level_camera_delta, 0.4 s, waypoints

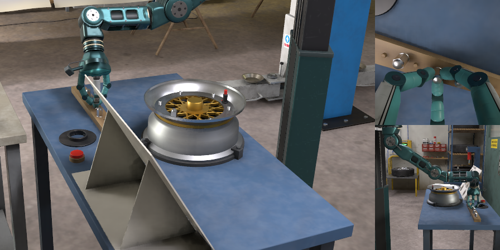R -243 771 1722, 0 100 0, -26 0 97, 9, tips 0 -13 151, 11 7 151, -10 6 151. Base. Camera 813, 2 44 90, 100 -4 0

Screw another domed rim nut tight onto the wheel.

R500497500500500500504t500523487i474485481m527484480 B500500500
